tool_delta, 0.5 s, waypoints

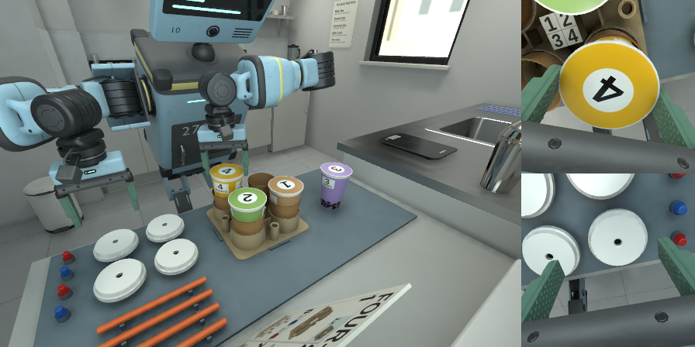R -319 306 391, 0 100 0, -84 0 -54, 94. L -87 289 541, 4 100 0, -100 4 -5, 88. Base. Camera 446, 0 48 88, 100 -1 0

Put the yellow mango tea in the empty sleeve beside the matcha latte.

R500500500 L500503524499500500515 B500500500
